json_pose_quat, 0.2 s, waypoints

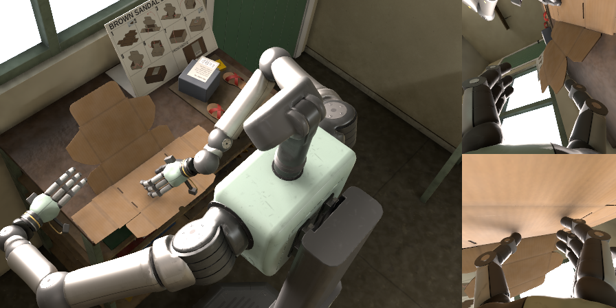R 500 -1 867, 62 37 -69, -35 92 18, 60, tips 0 -40 145, 23 44 147, 0 38 147, -23 38 147. L 606 222 980, 14 -99 -1, 46 7 -89, 90, tips 0 54 145, 23 -53 147, 0 -53 147, -23 -53 147. Base. Camera -224 608 2348, 34 -48 -81, -74 -67 8
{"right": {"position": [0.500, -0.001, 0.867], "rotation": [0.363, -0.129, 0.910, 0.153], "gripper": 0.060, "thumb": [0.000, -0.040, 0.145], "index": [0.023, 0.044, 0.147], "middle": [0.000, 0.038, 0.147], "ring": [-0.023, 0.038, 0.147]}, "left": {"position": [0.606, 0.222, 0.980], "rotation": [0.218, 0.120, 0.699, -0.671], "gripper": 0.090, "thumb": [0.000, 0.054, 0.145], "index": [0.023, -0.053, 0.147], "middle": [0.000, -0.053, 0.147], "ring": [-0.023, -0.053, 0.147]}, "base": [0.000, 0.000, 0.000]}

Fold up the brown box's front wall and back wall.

{"right": {"position": [0.502, -0.004, 0.866], "rotation": [0.361, -0.119, 0.912, 0.153], "gripper": 0.065, "thumb": [0.000, -0.043, 0.145], "index": [0.023, 0.046, 0.146]}, "left": {"position": [0.566, 0.233, 0.982], "rotation": [0.213, 0.116, 0.739, -0.629], "gripper": 0.073, "thumb": [0.000, 0.047, 0.145], "index": [0.023, -0.042, 0.147], "middle": [0.000, -0.042, 0.147], "ring": [-0.023, -0.042, 0.147]}}
